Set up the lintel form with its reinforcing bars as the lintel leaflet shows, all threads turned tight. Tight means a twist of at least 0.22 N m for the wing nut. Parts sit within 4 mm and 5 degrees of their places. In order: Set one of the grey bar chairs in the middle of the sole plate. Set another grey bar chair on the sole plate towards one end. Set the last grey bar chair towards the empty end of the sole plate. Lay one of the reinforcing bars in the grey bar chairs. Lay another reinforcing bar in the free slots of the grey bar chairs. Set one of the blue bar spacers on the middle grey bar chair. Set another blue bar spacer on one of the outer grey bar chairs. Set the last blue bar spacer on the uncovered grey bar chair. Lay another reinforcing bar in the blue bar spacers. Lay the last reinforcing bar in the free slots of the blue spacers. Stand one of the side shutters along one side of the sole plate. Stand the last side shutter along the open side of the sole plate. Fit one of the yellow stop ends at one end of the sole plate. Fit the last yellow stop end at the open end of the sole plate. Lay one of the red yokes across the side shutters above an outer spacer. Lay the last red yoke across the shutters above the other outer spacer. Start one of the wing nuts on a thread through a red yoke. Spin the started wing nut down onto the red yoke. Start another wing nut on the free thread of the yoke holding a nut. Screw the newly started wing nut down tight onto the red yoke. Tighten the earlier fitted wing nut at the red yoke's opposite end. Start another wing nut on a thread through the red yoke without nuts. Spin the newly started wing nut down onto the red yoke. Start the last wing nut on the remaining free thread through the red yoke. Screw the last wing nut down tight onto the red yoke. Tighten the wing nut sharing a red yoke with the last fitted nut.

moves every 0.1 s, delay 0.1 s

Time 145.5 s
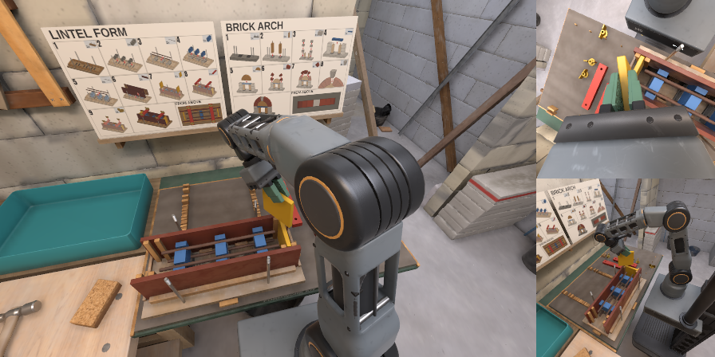C544 R506603337551574456430506429011e521542289 E488544

R438499476499515502500
R438498477499515502500
R436499479499514502500
R435499481499514501500
R436499482499513501500
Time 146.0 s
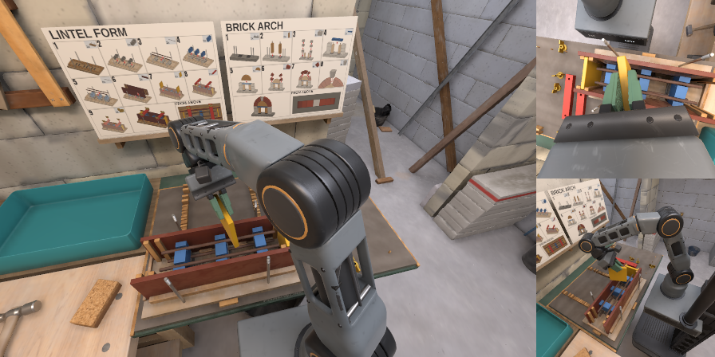C544 R469602323534574443412504452011e507547293 E488544

R437499482499513502500
R436499483499513502500
R437500484499512502500
R444502486499510502500
R454505489499508501500
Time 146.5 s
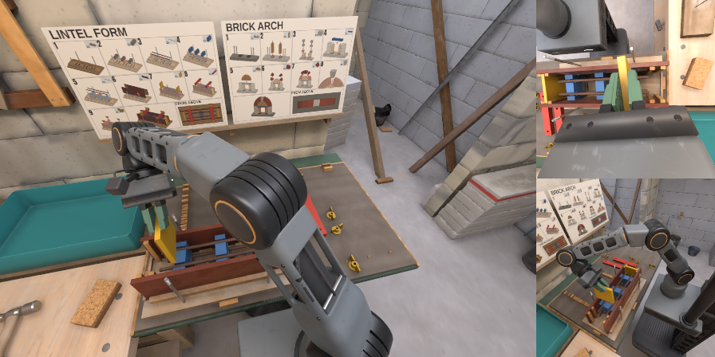C544 R435602314519574436404502473011e492557296 E488544

R470509493500506501500
R485511497
R495507499
hold
hold
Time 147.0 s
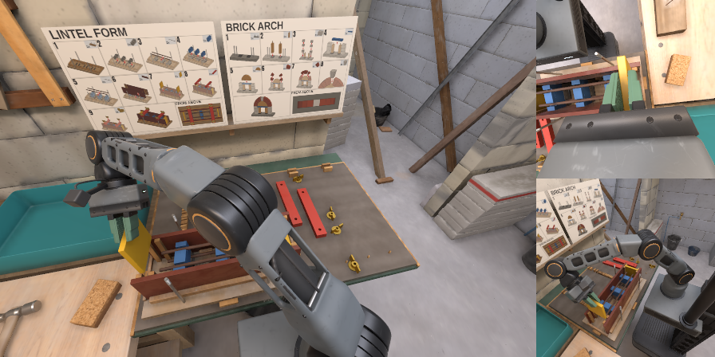C544 R424605312514575435402500480011e488561297 E488544

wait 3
R500500500
hold
hold
R500504500499500499500
R501507501
R501507501499501500500
R501506500
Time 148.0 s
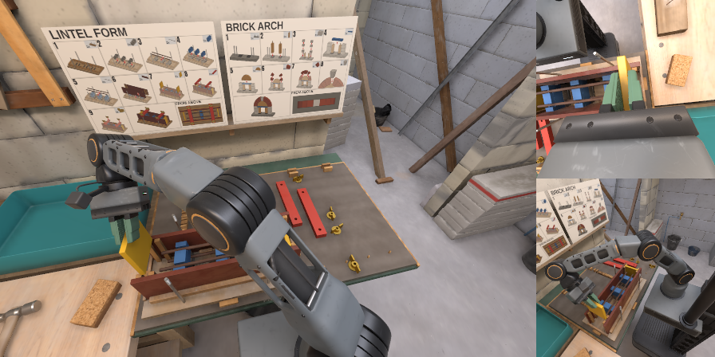C544 R424607312515574434402501480011e487561298 E488544

R500505500
R500504500
R500502500
hold
hold
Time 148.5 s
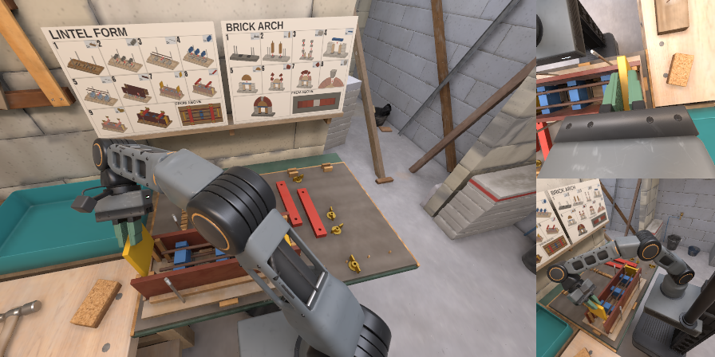C544 R424610312514574434402501480011e487561298 E488544

R500509500
R500519500
R501527500
R501530501
R500532500
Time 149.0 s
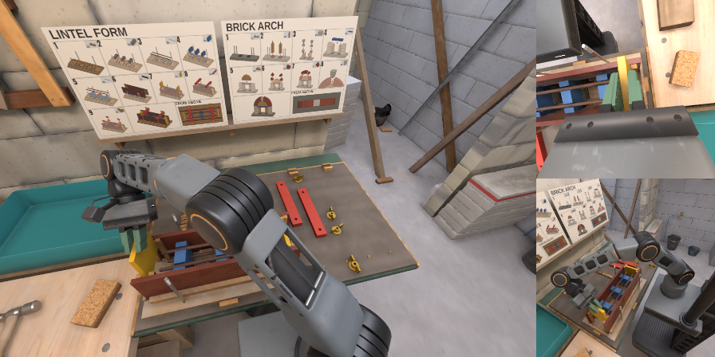C544 R425620312514574434402501480011e486563299 E488544

R500533500
R500529500
R501525500
R501517500
R500510500
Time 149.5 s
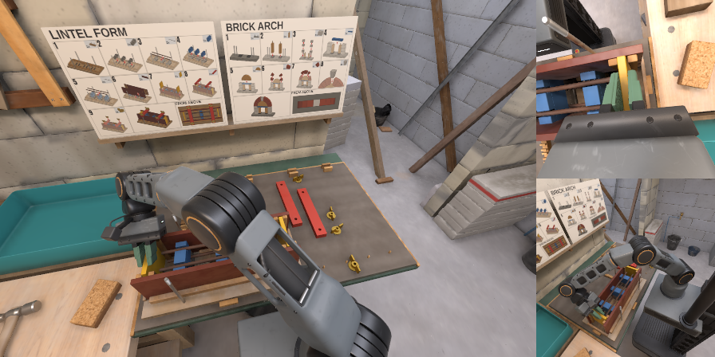C544 R425635312514573434402501480011e483567301 E488544

hold
hold
hold
R500502501500500500515
hold
hold
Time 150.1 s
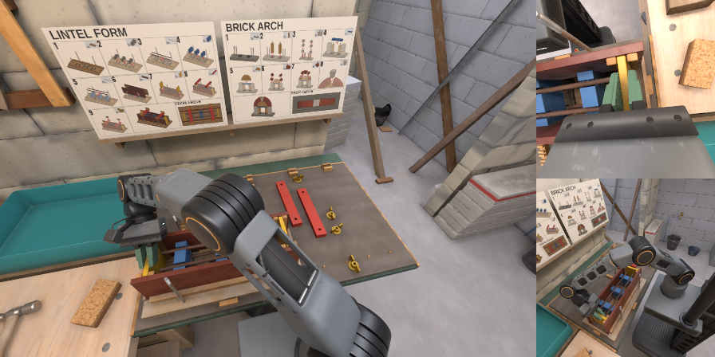C544 R425636312514574434402501480016e483567301 E488544

hold
hold
hold
hold
hold
R500489500
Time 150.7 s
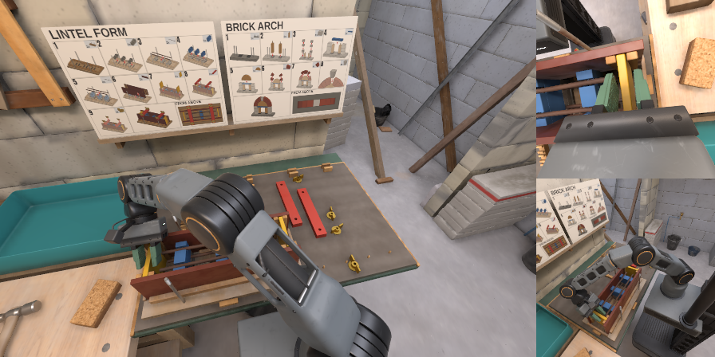C544 R425636312514574434402501480026e483567301 E488544

R501478501
R507468505501500500500
R515464510503499501500
R528466519506499501500
R539474527508500501531
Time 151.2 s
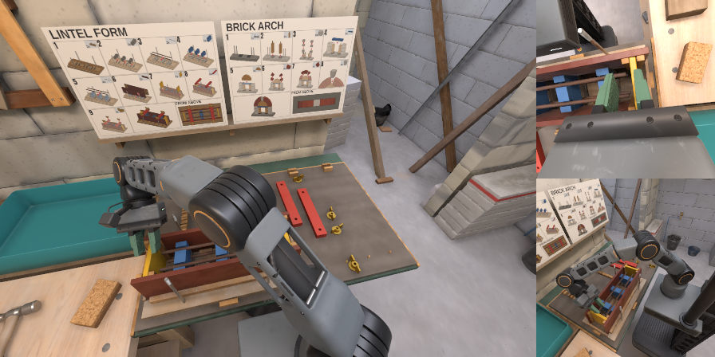C544 R429622315513576437402500480026e487562299 E488544

R546484533510500502500
R550492534511499502500
R552497535511498502500
R552500536511498502500
R551502537511499502500
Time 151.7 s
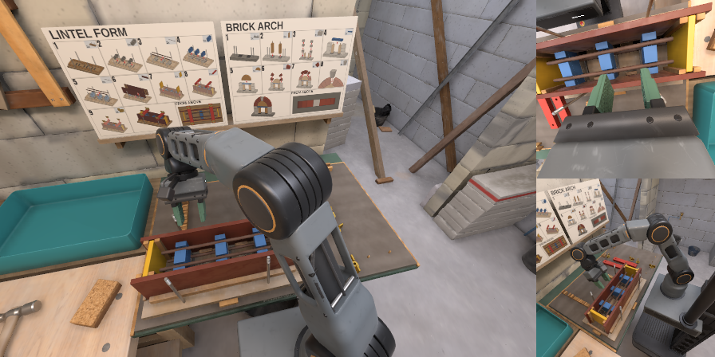C544 R458615335510588454402500479052e507549297 E488544

R552502537512499502500
R552501536512499502500
R551501536511499502500
R551504537511499502500
R552506537512499502500
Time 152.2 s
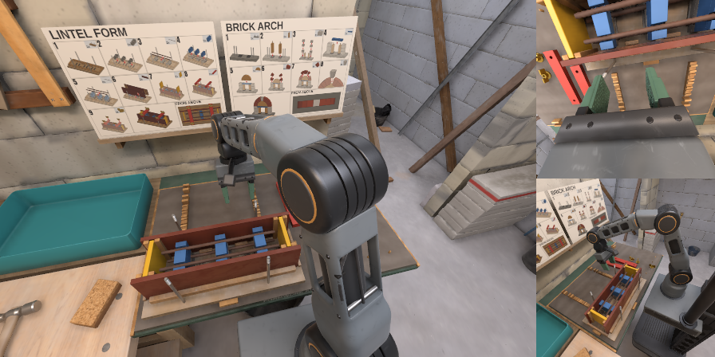C544 R486616354506596473403500477057e519544295 E488544

R552510536512499502500
R550515535511499502500
R546521533510499502500
R542527530509499502500
R535533525508499501500
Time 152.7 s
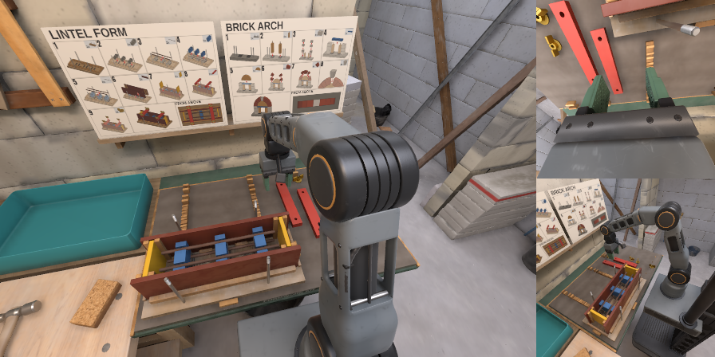C544 R512625372502600492403500476057e527545299 E488544

R527539520507500501500
R519542513505500501500
R512540508
R505531504
R502520501501500500500
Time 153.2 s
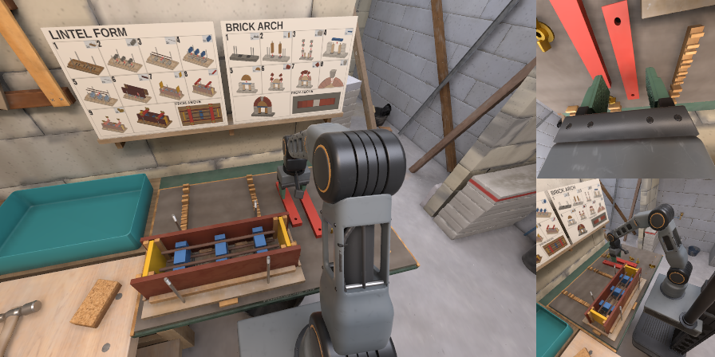C544 R521644378501600498403500476057e529549307 E488544

R501509500
hold
hold
hold
hold
R499511500
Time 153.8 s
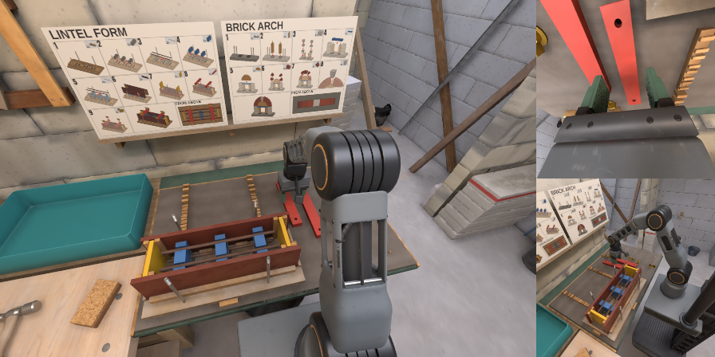C544 R521648379501600499403500476057e529550309 E488544

R498521501
R499527501
R500528500
R500525499
R500518500
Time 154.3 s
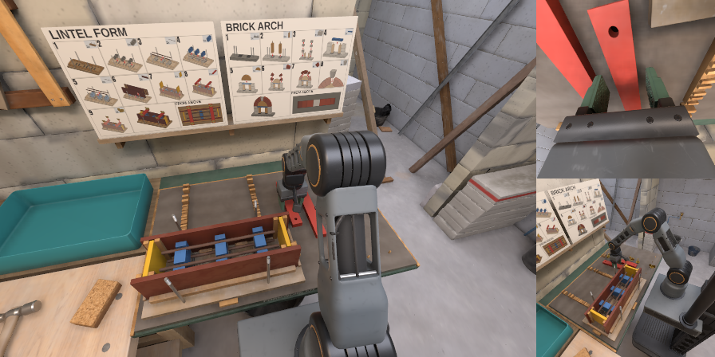C544 R521660379501600499403500476057e528554315 E488544

R500509500
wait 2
R500500500500500500460
R500500500500500500460
R500500500500500500460
hold
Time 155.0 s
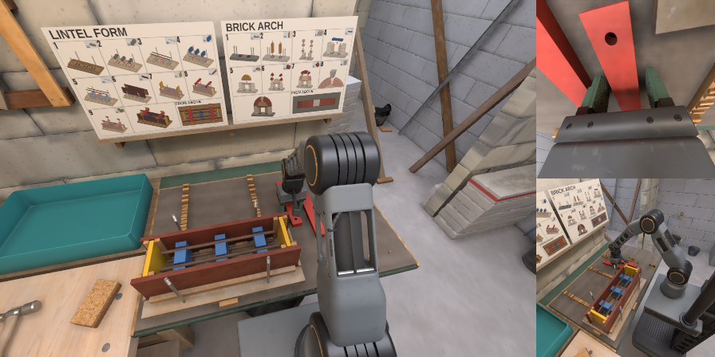C544 R521663379501600499403500476057e528556317 E488544

R500500500500500500460
R500500500500500500460
hold
hold
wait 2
R500489500
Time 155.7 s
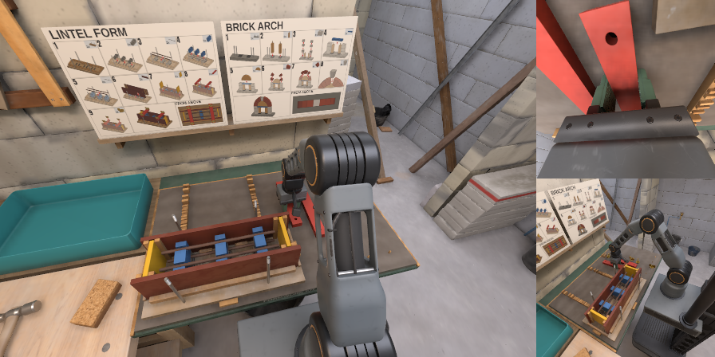C544 R521663379501600499403500476035e528556317 E488544

R500476499
R499459498
R498448496
R496442491
R493441485
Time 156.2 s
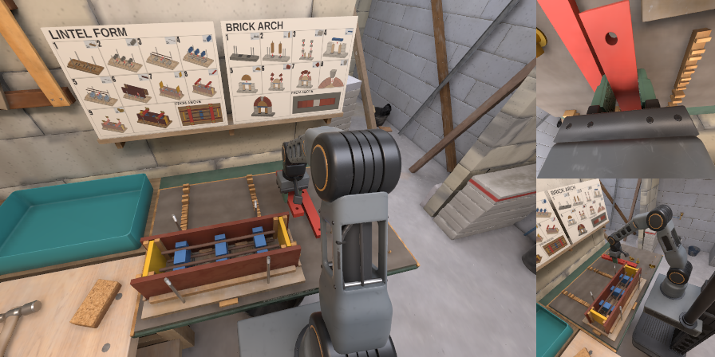C544 R520644377501600500403501476035e529550308 E488544

R489444478
R486450470
R484462464
R482473459500501500500
R479484454
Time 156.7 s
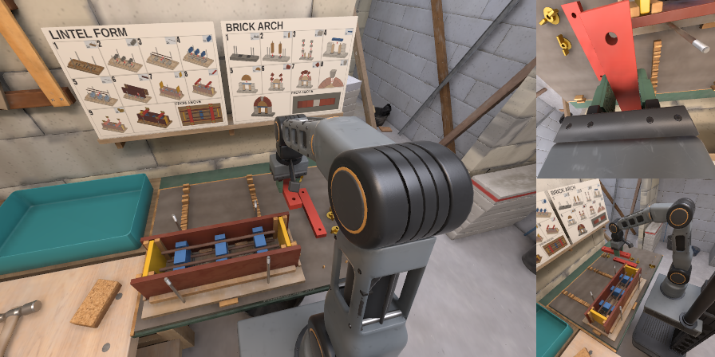C544 R512617360501600500403501476035e530539282 E488544

R477491449
R476496446499501500500
R476498445
R479501451499501501500
R483504461
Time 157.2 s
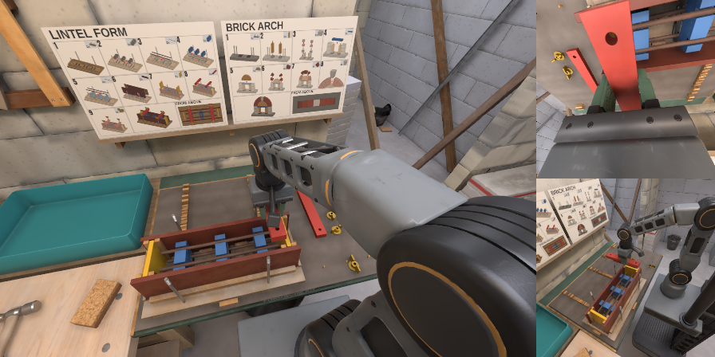C544 R501614334501600500403501478035e536538264 E488544

R489508476
R494511488
R498508496
hold
hold
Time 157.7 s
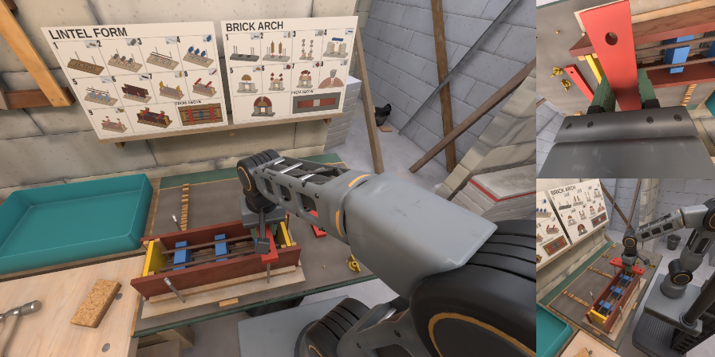C544 R497618325501600499402500478035e540538259 E488544

hold
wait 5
R500504500500501500500
R501508500
R501508500
R500506500
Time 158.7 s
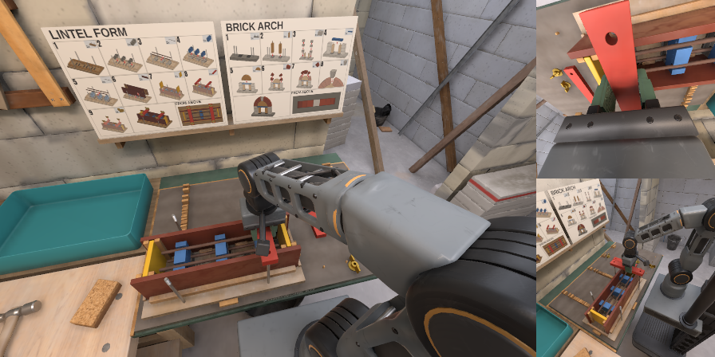C544 R497621325501600499402500479035e539538259 E488544

R500505500
R500504500
R500502500
hold
hold
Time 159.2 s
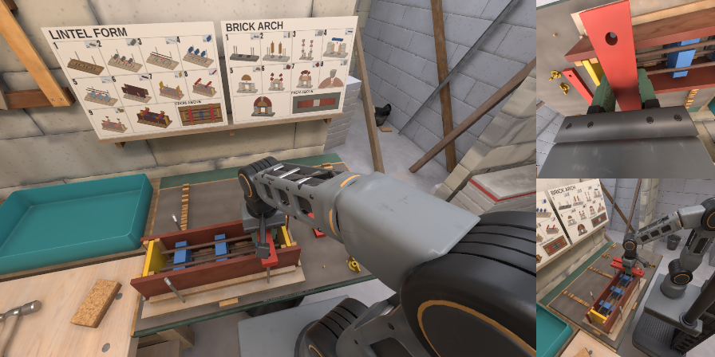C544 R497622325501600499402500479035e539538260 E488544

R500507500
R500515501
R500519501
R501518500
R501513500
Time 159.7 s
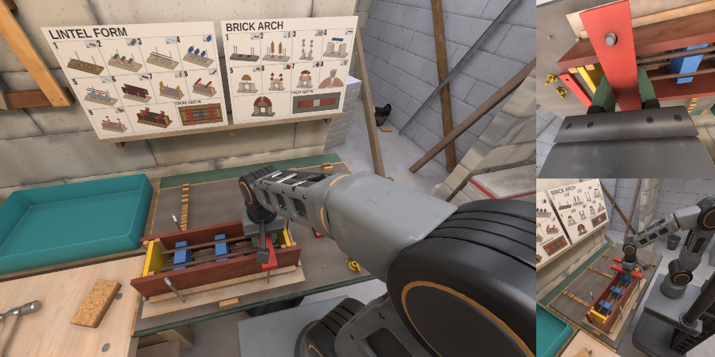C544 R497629325501600499402500479035e537538263 E488544

R500507500
R500502500
hold
hold
R500502500500500500515
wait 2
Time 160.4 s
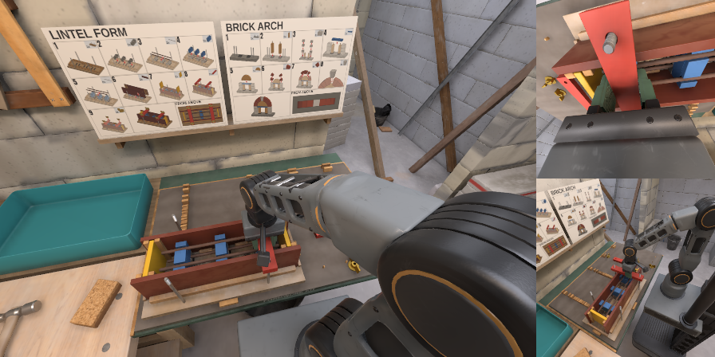C544 R497631325501600499402501479035e536538265 E488544

hold
hold
hold
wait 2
R500490500
R502480502
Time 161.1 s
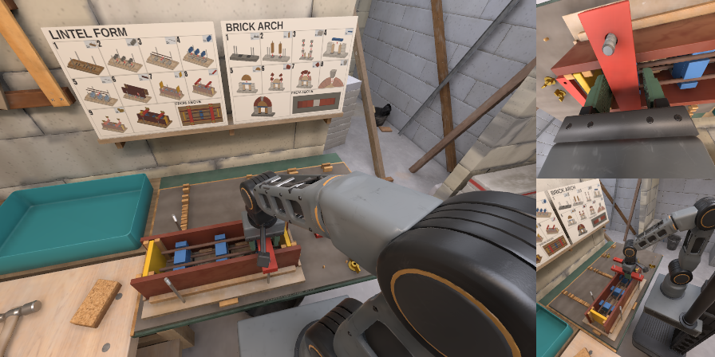C544 R497632325501600499402501479050e536538265 E488544

R509476509
R518478518500500500508
R529489529
R539501538
R542509542
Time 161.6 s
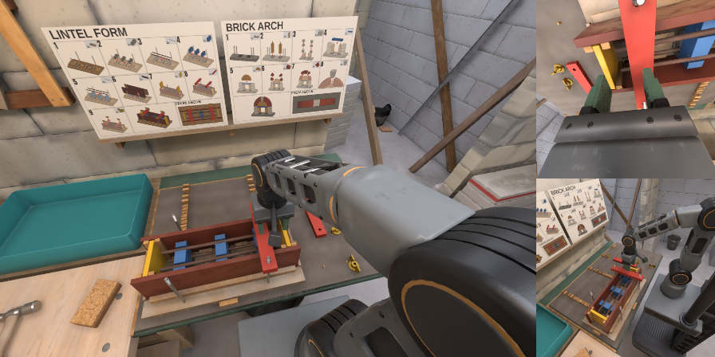C544 R507622335500600500402500479050e535538265 E488544

R543513543
R543516542
R543518542
R540524540501500499500
R536530536
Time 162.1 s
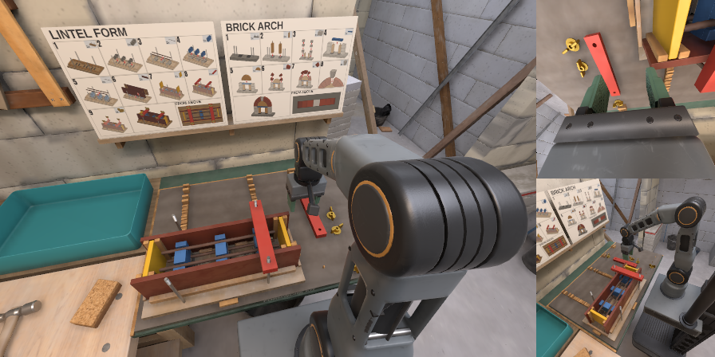C544 R530630357500600499402500479058e534540286 E488544

R527534527
R518535517
R509528509
R503519504
R501509501
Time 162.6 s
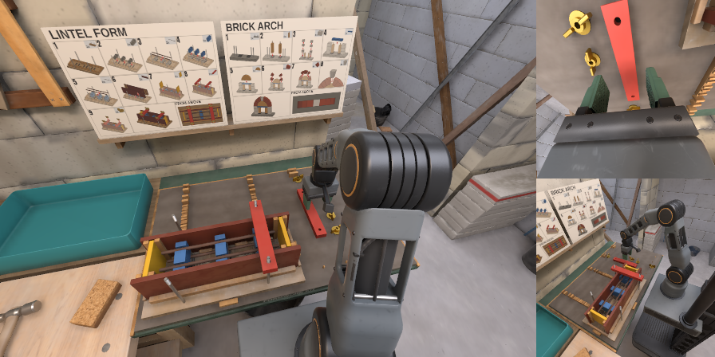C544 R541646368500600499402500479058e536545301 E488544

R500503499
hold
hold
hold
R499510499
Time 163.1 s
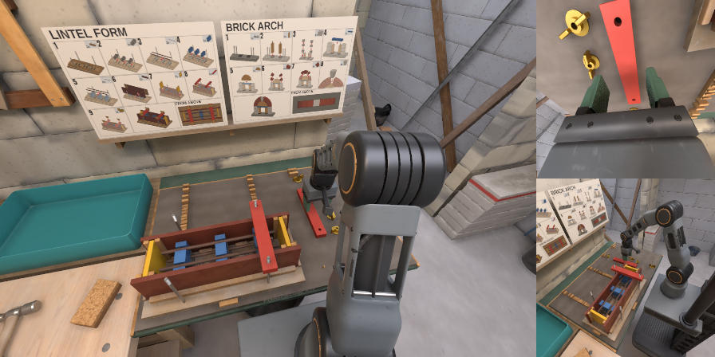C544 R541647368501600500402501479058e536545301 E488544

R499521499
R499528499
R500529499
R500524500
R500518500
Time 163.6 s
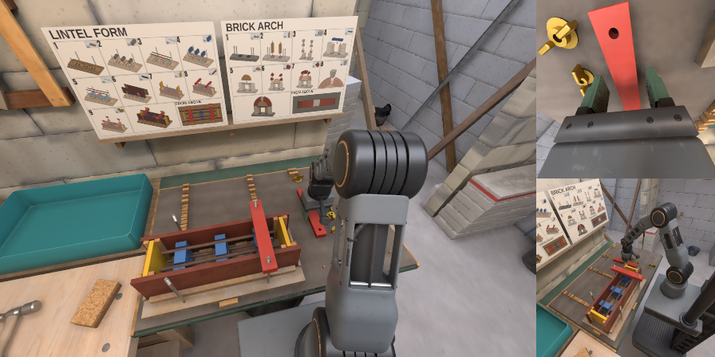C544 R541660367501600500402500479058e536549307 E488544

R500510500
hold
hold
R500500500500500500460
R500500500500500500460
R500500500500500500460
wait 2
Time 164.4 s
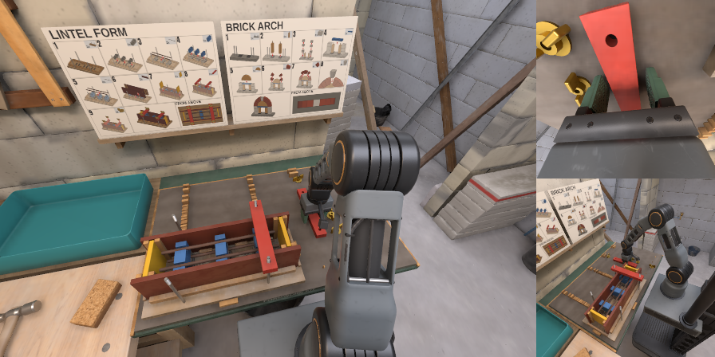C544 R541663368501600500402501479058e536551311 E488544

R500500500500500500460
R500500500500500500460
hold
hold
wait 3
R500489500
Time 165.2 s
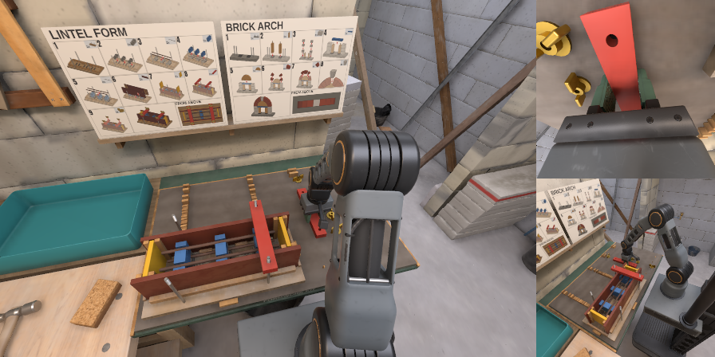C544 R541663368501600500402500479035e536551311 E488544

R499477500
R496464498
R491456495
R484452491
R477453488
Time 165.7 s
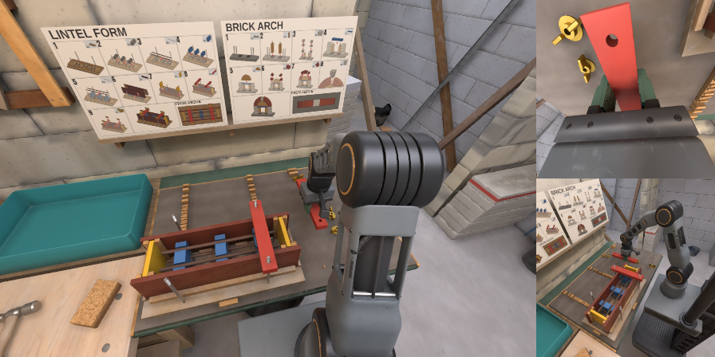C544 R538646366501600500402501479035e535545301 E488544

R470457484
R464462481
R459468478
R455473475
R452478473
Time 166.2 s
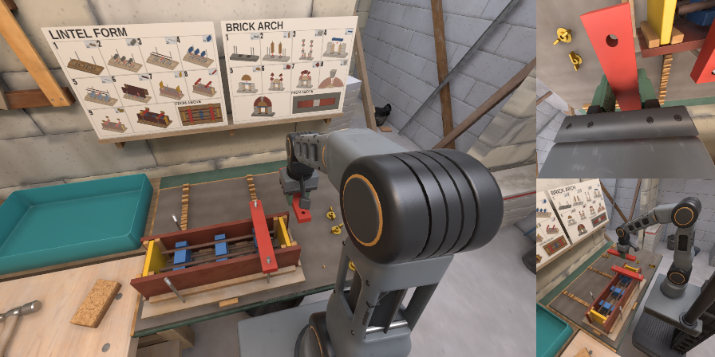C544 R517624355501600500402501479035e532538279 E488544

R450482472
R448486472
R448488472
R447490472
R447492472
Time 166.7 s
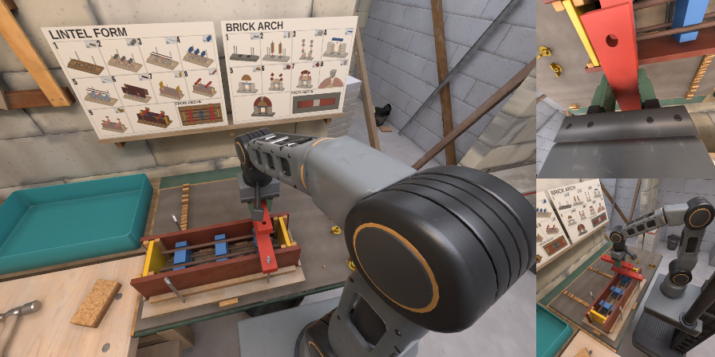C544 R492616341502600500402502479035e531538272 E488544

R447493471
R447493471
R447493471
R447494471
R447496471
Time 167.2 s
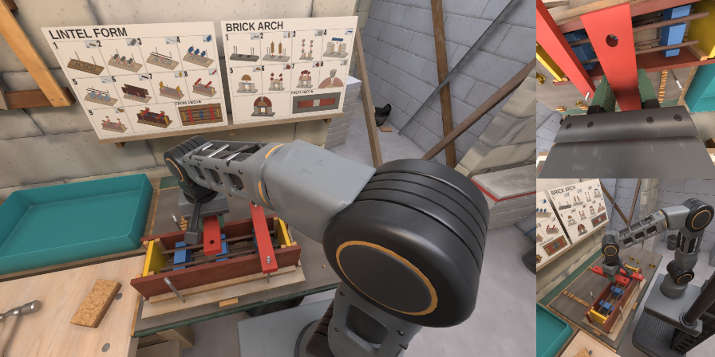C544 R460612324502600501402502479035e524538274 E488544

R449499472
R457507477
R468516484
R482519492
R493516497
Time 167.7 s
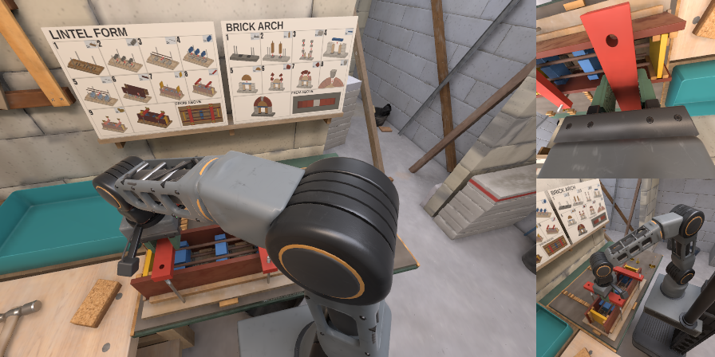C544 R441616314502600500402502479035e513541277 E488544

R499509499
hold
hold
hold
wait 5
R501504499500500501500
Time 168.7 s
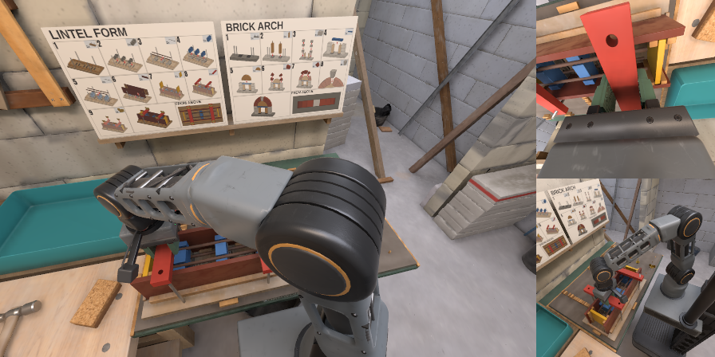C544 R441619313501600500402501479035e512541278 E488544

R501509498
R501509498
R500507499
R500504500
hold
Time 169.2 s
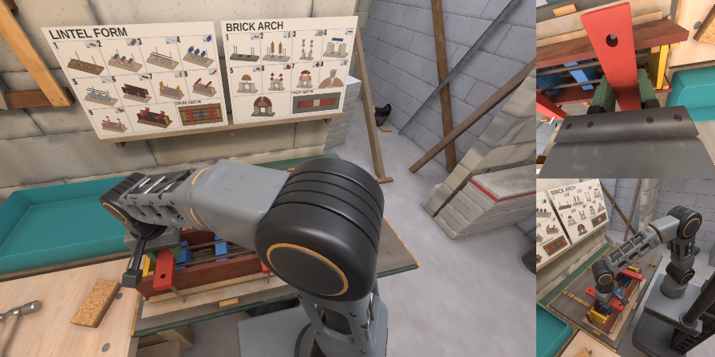C544 R441623313500600500402500479035e512542278 E488544

hold
hold
R501507500
R501515500
R500518500
R500517500
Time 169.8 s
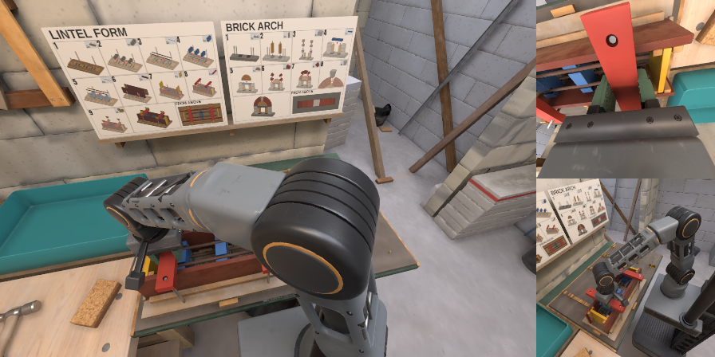C544 R441626313500600500402500479035e511542278 E488544

R500513500
R500508500
hold
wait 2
R500502500500500500515
hold
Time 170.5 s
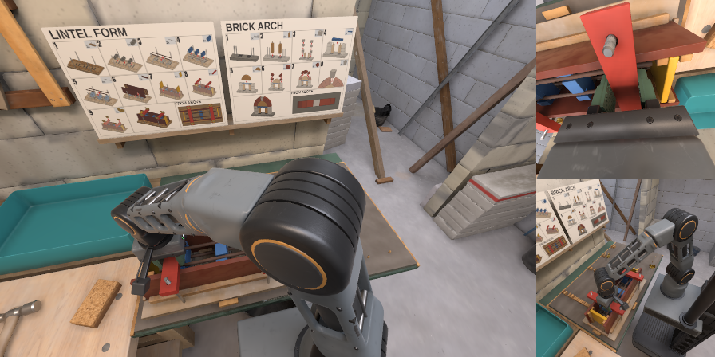C544 R441631313500600500402500479035e508543279 E488544

hold
hold
hold
hold
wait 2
R501490500
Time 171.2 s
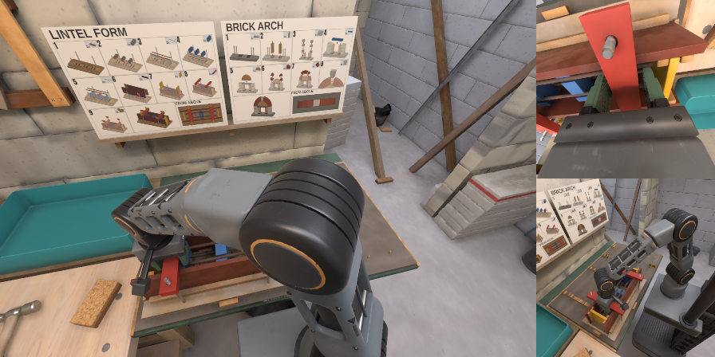C544 R441632313500600500402500479050e508543279 E488544

R503479501
R513473505500499500500
R525473509500498500500
R541481515500496500500
R552492519500495500524
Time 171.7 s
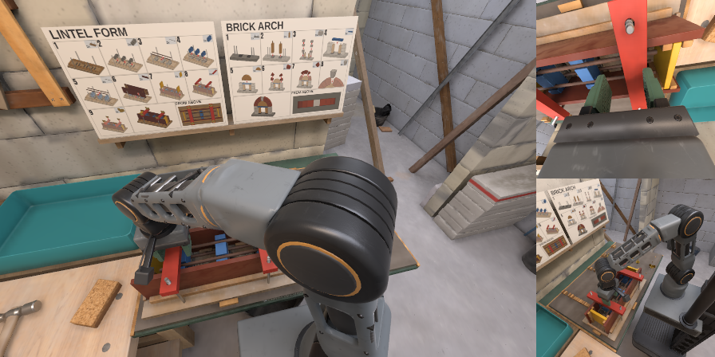C544 R449621316500600500403500477050e519539276 E488544

R557499521500496500500
R558503521500496500500
R558504520500495499500
R558504521500495499500
R558504521500496499500
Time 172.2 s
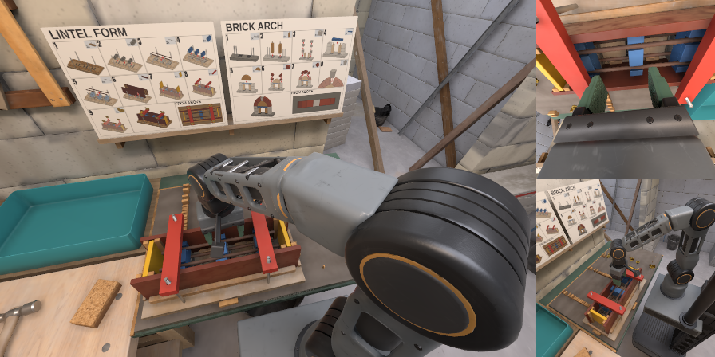C544 R480621326499600500405499468073e533537268 E488544

R558504521501496499500
R558504521501495499500
R558504521500495499500
R558504521500495499500
R559504522501496499500
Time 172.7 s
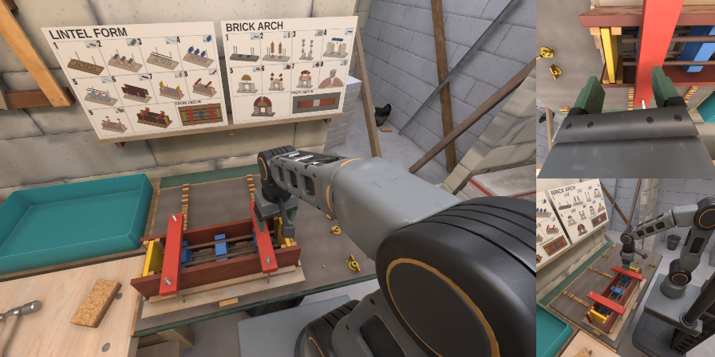C544 R508622336499600499408499461074e535538264 E488544

R559505522501496499500
R558507521500495498500
R557512521500495498500
R556518521500496499500
R550526518500496499500
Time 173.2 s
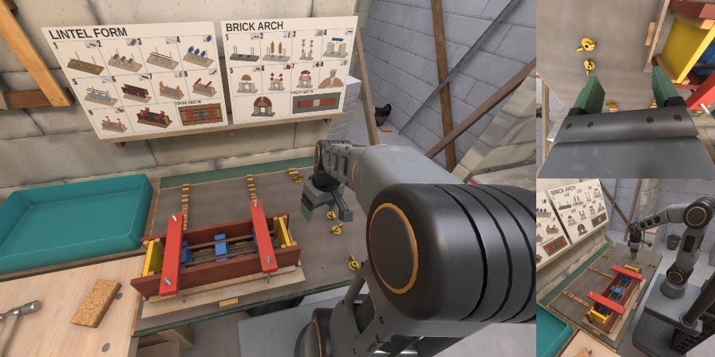C544 R539626347500600499412499453074e534538272 E488544

R542532515501497499500
R529536511501498499500
R518537507
R509529504500499499500
R503519501
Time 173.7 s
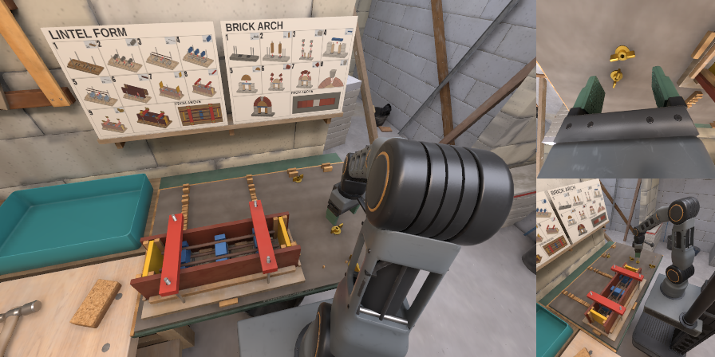C544 R559645354500600499414499449074e541542291 E488544

R501510500
hold
R500500500
hold
hold
R500509500
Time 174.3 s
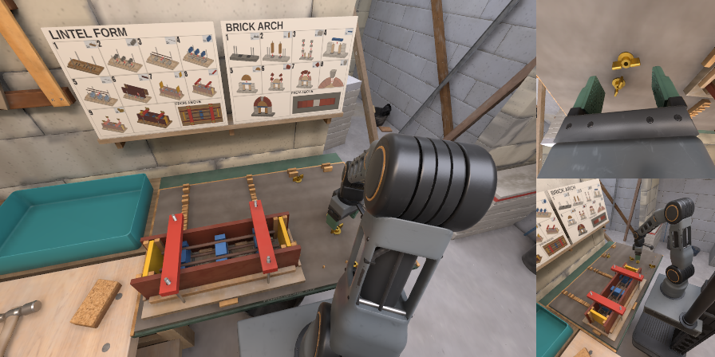C544 R559648354500600500414500449074e541542293 E488544

R499520500
R499526501
R500527500
R500522500
R500516500
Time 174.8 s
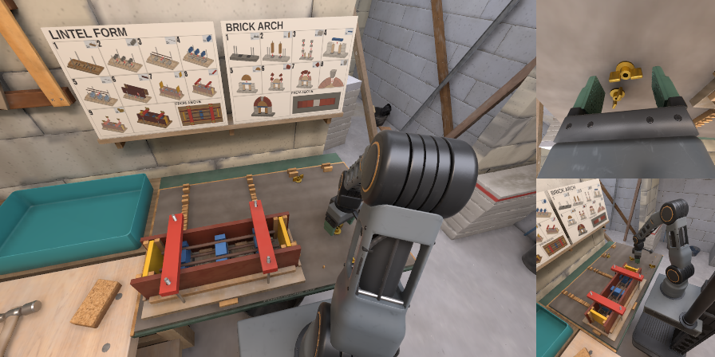C544 R559659354500600499414500449074e544546301 E488544

R500508500
R500503499
hold
R500500500500500500460
R500499501500500500460
